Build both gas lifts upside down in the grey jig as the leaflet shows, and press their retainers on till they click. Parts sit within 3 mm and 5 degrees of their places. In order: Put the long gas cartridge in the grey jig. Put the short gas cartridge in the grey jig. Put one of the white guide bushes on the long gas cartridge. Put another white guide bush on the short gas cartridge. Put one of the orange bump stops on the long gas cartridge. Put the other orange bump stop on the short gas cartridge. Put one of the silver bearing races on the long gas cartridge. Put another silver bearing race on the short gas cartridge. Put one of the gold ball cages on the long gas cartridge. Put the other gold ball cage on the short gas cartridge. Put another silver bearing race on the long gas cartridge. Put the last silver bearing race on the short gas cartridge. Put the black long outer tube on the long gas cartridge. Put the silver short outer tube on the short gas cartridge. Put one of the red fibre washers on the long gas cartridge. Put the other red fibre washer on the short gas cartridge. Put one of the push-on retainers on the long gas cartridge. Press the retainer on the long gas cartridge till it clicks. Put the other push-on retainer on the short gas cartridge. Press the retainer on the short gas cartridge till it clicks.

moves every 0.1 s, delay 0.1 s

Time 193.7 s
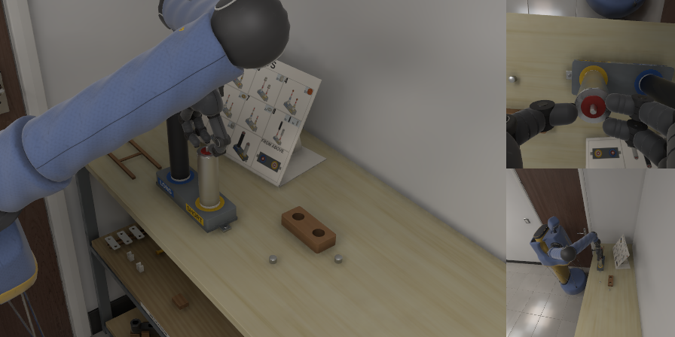C535 R473726596503600499441503581024t500477658i515524659m485523660e495608495

R516492477t500508497i500493498m500494498e501504470
R525505470t500510496i500492497m500492497e506514463
R531517466500500501500t500497503i500500502m500500502e509522461
R533522465e509525461
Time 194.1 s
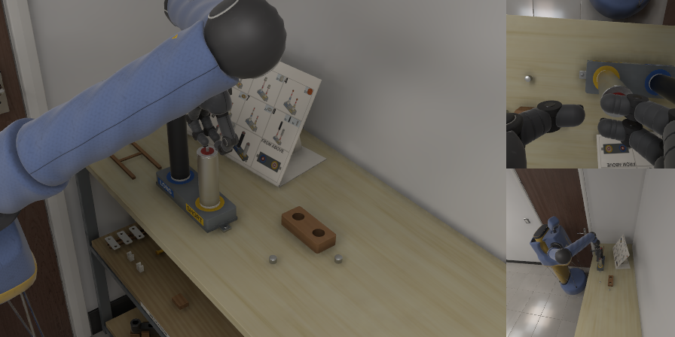C535 R481725585503600499441502581010t500485654i515517657m485517657e496612480

R532525466500500500500e509527463
R530527467e508528465
R529530466500500500500t500499500m500501500e507529466
R528533467e506529467
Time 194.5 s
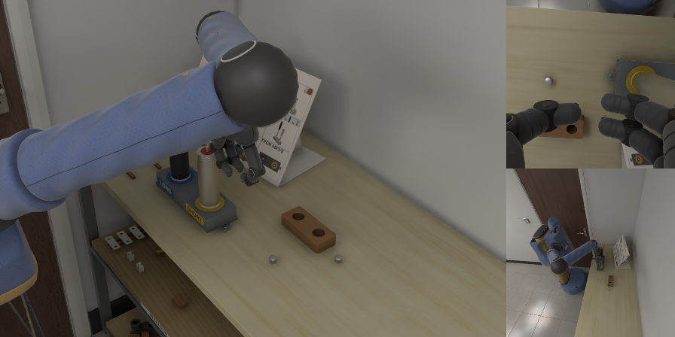C535 R494737571501600500441501581020t500478659i515521660m485520660e499623465

R526536469e506530471
R523539472e506530475
R520543476500500500500e507531481
R516544482e508530486
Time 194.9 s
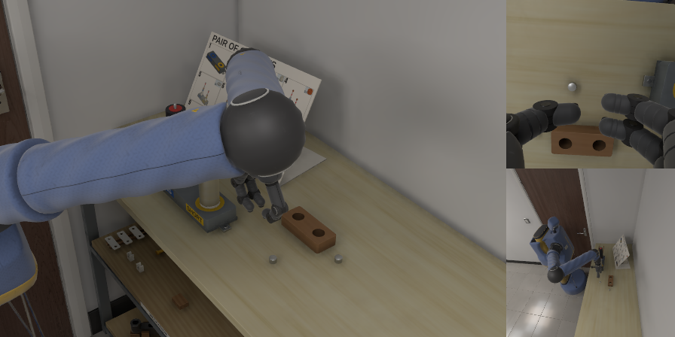C535 R506753558500600500441500581021t500477659i515521660m485521660e501635455

R512538489e509532491
R507530494e509533493
R503522497e506524495
R500515499
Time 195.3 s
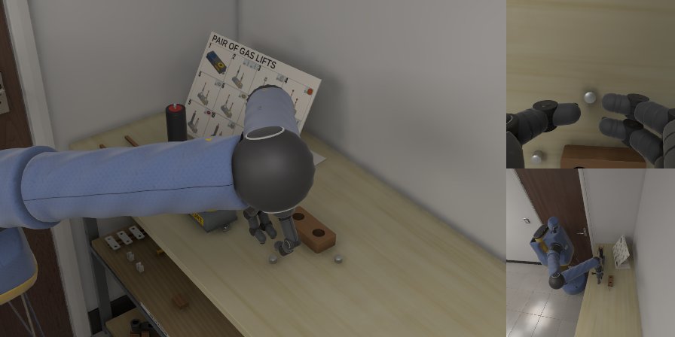C535 R511769554500600500441500581021t500477659i515521660m485521660e505647453

R499507500
hold
hold
hold
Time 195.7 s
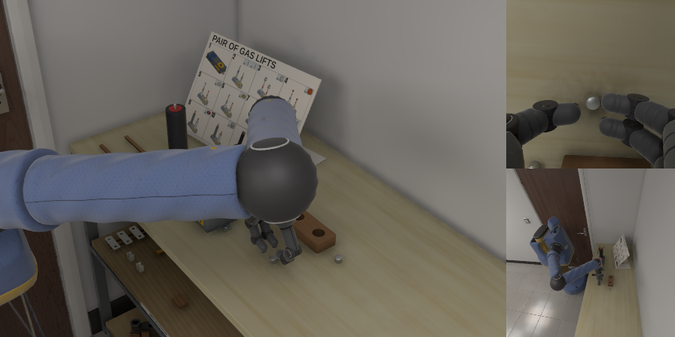C535 R511772553500600500441500581021t500477659i515521660m485521660e505648453

R498507500
R498515500
R499516500
R499511500e503513498
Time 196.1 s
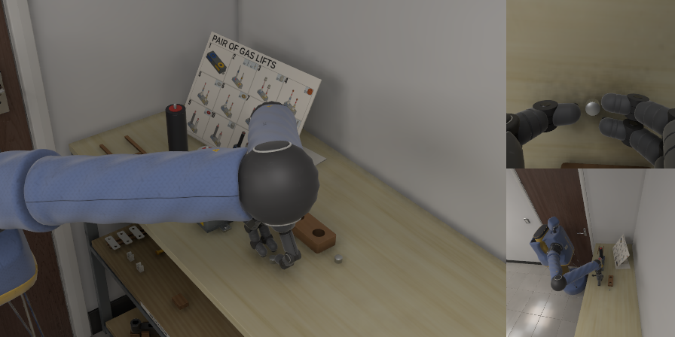C535 R511777553500600500441500581021t500477659i515521660m485521660e506650454

Re502512496
R498501499
hold
Rt500505500i500496500m500496500
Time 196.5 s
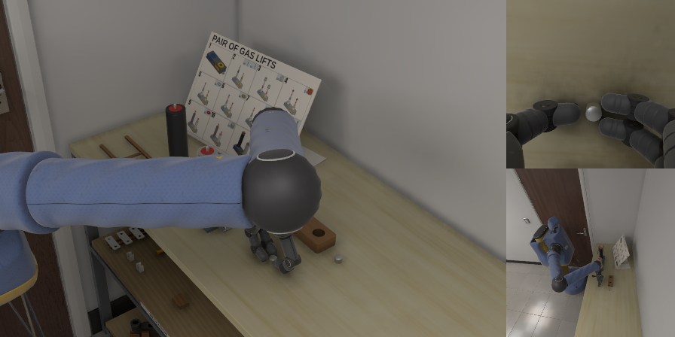C535 R511779553500600500441500581021t500477659i515521660m485521660e507653454

Ri500495500m500495500
Rt500505500i500495500m500495500
Rt500504500i500495500m500495500
Rt500503500i500495500m500495500
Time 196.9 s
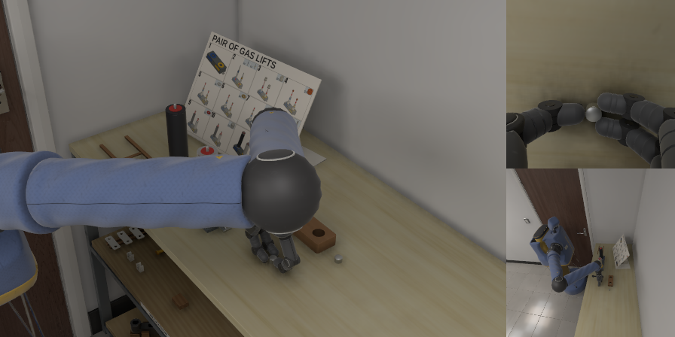C535 R511779553500600500441500581010t500483659i515515660m485515660e507653454

Rt500503500i500495500m500495500
Rt500498500i500495500m500500499
Rt500501498i500500499m500499498
Rt500503497i500499498m500498498
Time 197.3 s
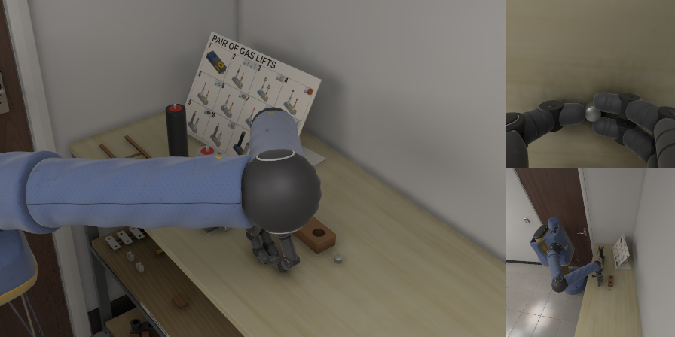C535 R511779553500600500441500581008t500483659i515512660m485514660e507653454

Rt500504498i500500499
Rm500498500
hold
Ri500498499m500497499
